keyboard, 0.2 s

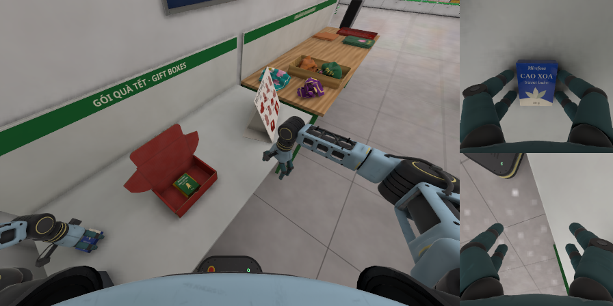R 203 572 373, 0 100 -1, -51 1 86, 95, tips 19 -55 131, 19 56 131, -19 56 131, -19 -56 131. L -559 691 102, 0 100 0, -98 0 22, 61, tips 19 38 131, 19 -40 131, -19 -40 131, -19 39 131. Base. Head 0 52. Camera 708, 0 79 61, 100 0 0

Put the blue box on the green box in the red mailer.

L> x9 thumb 0 -3 0 index 0 3 0 middle 0 3 0 ring 0 -3 0
